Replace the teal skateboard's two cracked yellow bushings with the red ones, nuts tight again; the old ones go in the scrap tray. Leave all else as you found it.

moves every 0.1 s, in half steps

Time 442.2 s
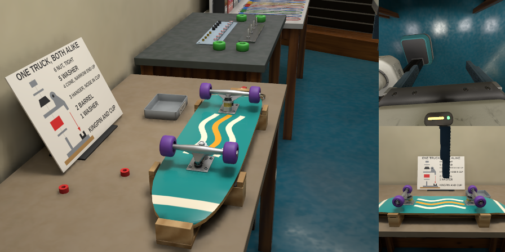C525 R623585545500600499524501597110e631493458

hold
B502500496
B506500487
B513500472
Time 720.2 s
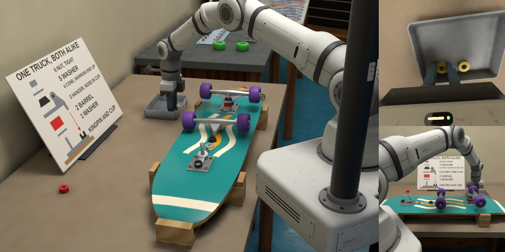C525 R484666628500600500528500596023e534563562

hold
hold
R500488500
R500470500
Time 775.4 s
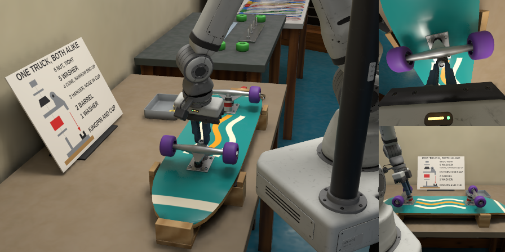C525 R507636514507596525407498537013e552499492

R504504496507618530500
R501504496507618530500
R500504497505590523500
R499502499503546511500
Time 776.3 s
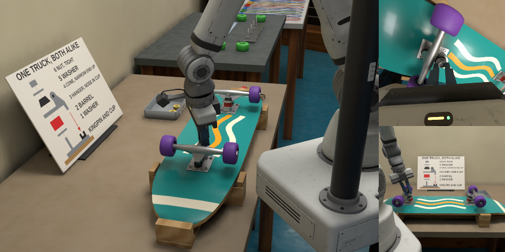C525 R508636513508596525475478594013e552499492

hold
hold
R500500500500500500510
R500500500500500500505
hold
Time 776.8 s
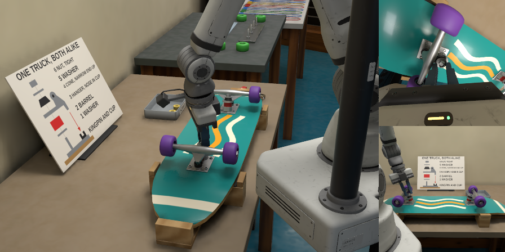C525 R508636513508596525474477594018e552499492

hold
hold
hold
R500500500499498499500
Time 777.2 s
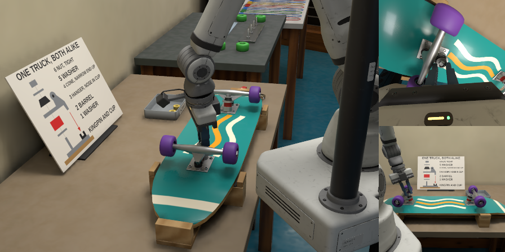C525 R508636513508596525474477594018e552499492

R500492500497472494500
R499486501495442486500
R500486503495418480500
R497494506493406476500
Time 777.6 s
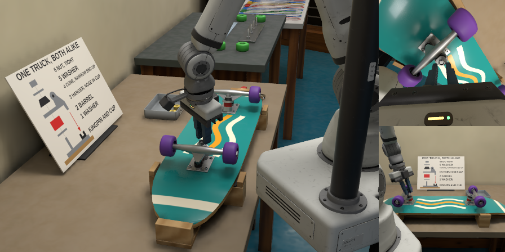C525 R508634514507597525443484580018e554499492

R496498504495402474500
R494500503493400473500
R493500501492400474500
R493500501492402474500
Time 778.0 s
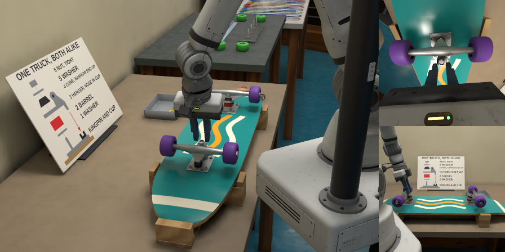C525 R507634514508597525401504516018e553499492

R493500501493402476500
R493500498493400476500
R494500497493400476500
R494502497493404476500
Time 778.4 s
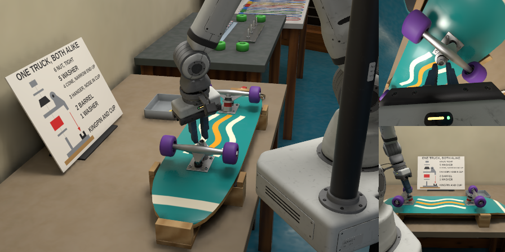C525 R506634514507597525416519450018e553499492

R499508499496436484500
R503514500499472493492
R504512501
R503508500
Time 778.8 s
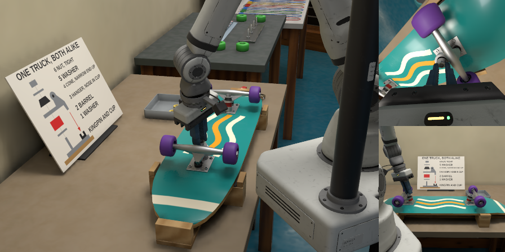C525 R506636514507597525429523433014e551500492

hold
R501502501500506500496
R503502503501542510496
R506502503505584523504
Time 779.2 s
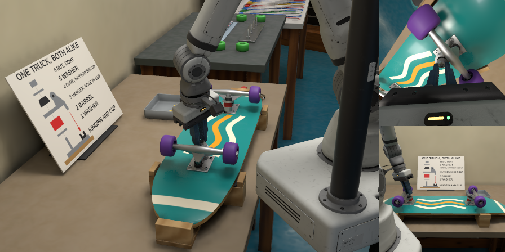C525 R506636514508597525423521440013e551500492

R506502503508610528500
R507502502508616528500
R506502500507618530500
R506502500508618531500
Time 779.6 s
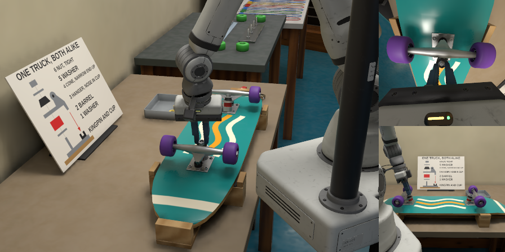C525 R507636514507597525403501524013e552500492

R506502497507618530500
R506504497507618530500
R504504496507618530500
R501504496508614528500
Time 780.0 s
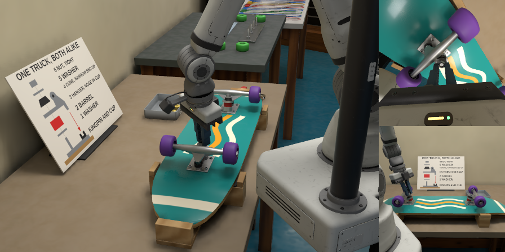C525 R508636514507597525452482586013e552499492

R500504497505578520500
R500502500501534510510
R499502501500508503505
hold
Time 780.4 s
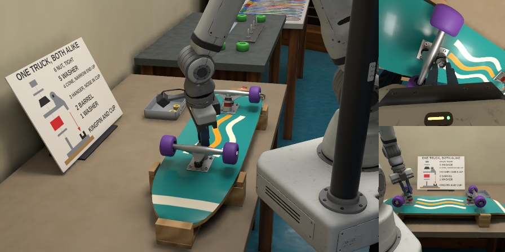C525 R508636514507597525475477594021e552499492

hold
R501500499499496499500
R501492499499472493500
R501484501496442484500
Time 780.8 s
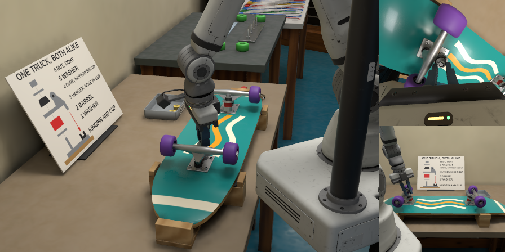C525 R508635513507596525463479590018e552499492

R499486501493418479500
R497492503493406476500
R496498504493402476500
R493498504493400476500
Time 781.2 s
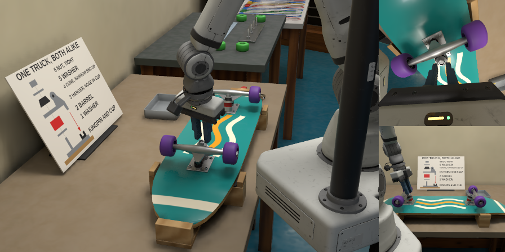C525 R508634514507597525413494549018e554499492

R494500503492400474500
R493500501493400473500
R494500500495402474500
R493500498493402476500
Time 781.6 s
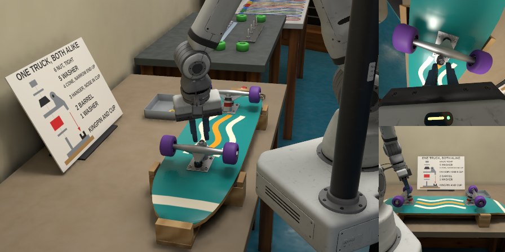C525 R506634514508596525402512482018e553499492

R494500497493400476500
R494502497493404476500
R499508499495436483500
R501516501499472493492
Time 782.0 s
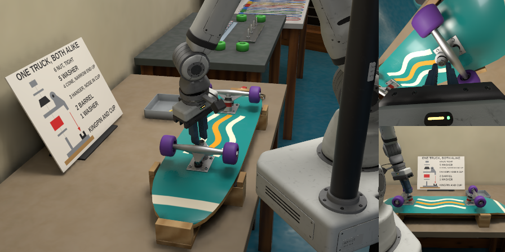C525 R505635514508597525428523434018e552500492

R503514503
R503506500500500500500
hold
R501500499499506501496
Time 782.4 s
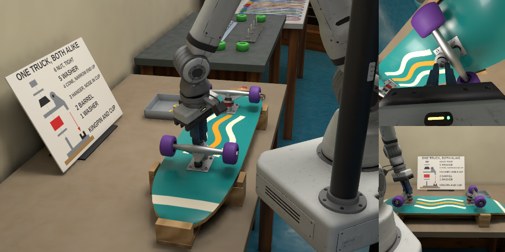C525 R506636514507597525429523433013e551500492

R503500500503542511500
R504500501507584521496
R507500502507610527500
R506500500507616530500
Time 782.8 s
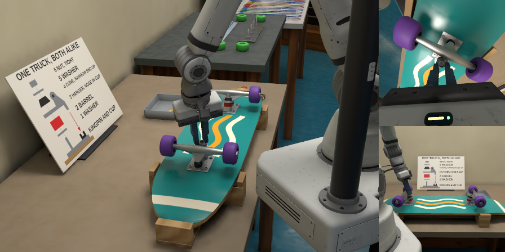C525 R506636515507597525402511484013e551500492

R507500499507616530500
R506500497508616528500
R504500496507616530500
R504500496507616530500
